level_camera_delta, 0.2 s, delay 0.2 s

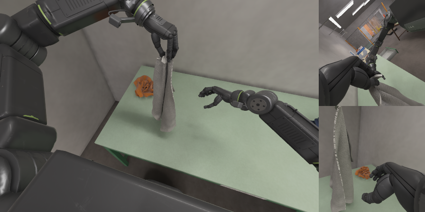R 195 438 340, -58 81 4, -23 -21 95, 44, tips 12 11 104, 18 68 105, 3 68 105, -10 69 102, -24 70 92. L 26 233 353, 23 97 -12, -86 26 43, 2, tips 15 -29 106, 18 -44 106, 4 -43 106, -11 -39 103, -23 -40 92. Base. Head 17 54. Camera 1585, 0 81 58, 100 0 0

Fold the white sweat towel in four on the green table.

R480488512493525524501t500500500i500500500m500500500r500500500l500500499 L500500500500500500498t504458475i497525487m500514492r500501499l500500500 B500500500
